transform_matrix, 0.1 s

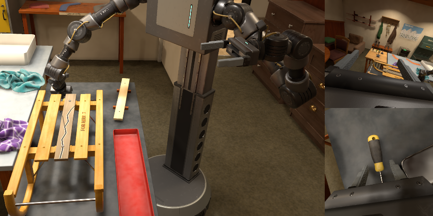R 359 -575 747, -36 -31 -88, -66 75 0, 60. L 475 403 1395, 84 -54 -7, -54 -84 1, 110. Base. Camera 1243 825 1744, -67 -51 -54, -65 76 8
right matrix: -0.662 -0.660 -0.356 0.359 -0.584 0.751 -0.308 -0.575 0.470 0.004 -0.883 0.747; gripper: 0.060
left matrix: 0.063 -0.539 0.840 0.475 -0.032 -0.842 -0.538 0.403 0.997 0.008 -0.070 1.395; gripper: 0.110
base: 0.000 0.000 0.000

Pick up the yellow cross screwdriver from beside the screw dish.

right matrix: -0.662 -0.662 -0.352 0.356 -0.584 0.750 -0.310 -0.578 0.469 0.001 -0.883 0.739
left matrix: 0.063 -0.539 0.840 0.475 -0.031 -0.842 -0.538 0.404 0.998 0.008 -0.070 1.394
